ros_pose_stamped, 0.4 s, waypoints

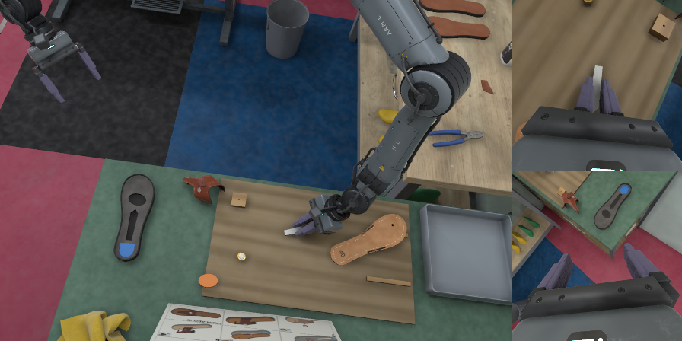R 472 -54 257, -7 62 -78, 100 4 -6, 94. L 201 533 30, 51 -26 -82, -47 -89 0, 17. Base. Camera 607 686 1119, -35 -30 -89, -76 64 8
right_pose: {position: {x: 0.4719, y: -0.0545, z: 0.2565}, orientation: {x: -0.662, y: -0.672, z: -0.206, w: 0.258}}
right_gripper: {position: 0.0940}
left_pose: {position: {x: 0.2008, y: 0.5328, z: 0.0299}, orientation: {x: 0.926, y: -0.229, z: 0.291, w: 0.071}}
left_gripper: {position: 0.0166}
base: {forward: 0.0000, left: 0.0000, turn_left: 0.000}

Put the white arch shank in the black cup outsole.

left_pose: {position: {x: 0.2023, y: 0.5317, z: 0.0674}, orientation: {x: 0.928, y: -0.221, z: 0.292, w: 0.068}}
left_gripper: {position: 0.0000}
base: {forward: -0.0001, left: 0.0001, turn_left: 0.000}
